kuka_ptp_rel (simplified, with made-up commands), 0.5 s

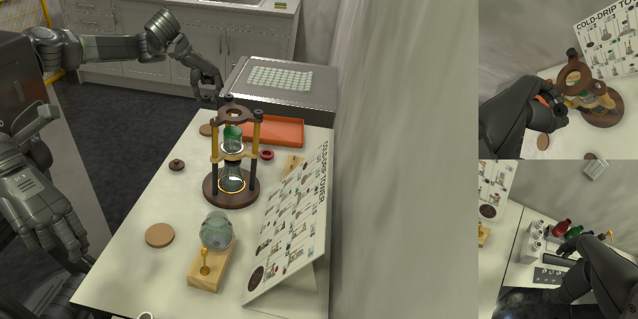R joints 82 62 -59 130 -116 106 -103, 400 -269 342, 0 0 -100, 94 -34 0, 69, tips 16 5 124, 21 90 125, 4 89 125, -10 40 66, -21 39 60. L joints 69 55 -46 118 52 -109 69, 459 298 331, 0 -1 -100, -90 -44 0, 21, tips 15 -29 126, 23 -67 124, 3 -64 123, -10 -40 66, -22 -39 60. Torso joints 378. Base. Camera 754 -564 803, -17 78 -61, 97 24 4

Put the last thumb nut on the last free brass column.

R: PTP_REL {A1 -0.42, A2 0.15, A3 -0.18, A4 0.28, A5 -0.37, A6 -0.29, A7 0.20}
R: GRIP(69.3)
L: PTP_REL {A1 15.60, A2 -9.98, A3 -19.91, A4 -10.25, A5 2.67, A6 4.12, A7 8.64}
L: GRIP(6.3)
SET_torso({t1 3.1})
